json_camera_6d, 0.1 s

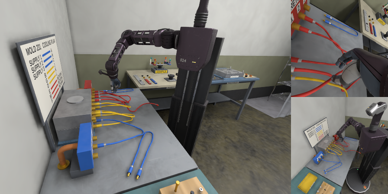R -236 -41 1016, -8 99 13, 14 -12 98, 26, tips 13 20 104, 20 59 105, 6 59 105, -8 34 56, -18 33 50. Base. Camera 572, 7 -90 -44
{"arm": {"position": [-0.236, -0.041, 1.016], "rotation": [-0.987, -0.095, 0.126, 0.137, -0.116, 0.984], "gripper": 0.026, "thumb": [0.013, 0.020, 0.104], "index": [0.020, 0.059, 0.105], "middle": [0.006, 0.059, 0.105], "ring": [-0.008, 0.034, 0.056], "little": [-0.018, 0.033, 0.050]}, "base": [0.000, 0.000, 0.000]}

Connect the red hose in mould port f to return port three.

{"arm": {"position": [-0.185, -0.047, 1.037], "rotation": [-0.885, -0.153, 0.440, 0.447, -0.009, 0.895], "gripper": 0.026, "thumb": [0.013, 0.019, 0.104], "index": [0.020, 0.059, 0.105], "middle": [0.005, 0.059, 0.105], "ring": [-0.008, 0.034, 0.056], "little": [-0.017, 0.033, 0.050]}, "base": [0.000, 0.000, 0.000]}
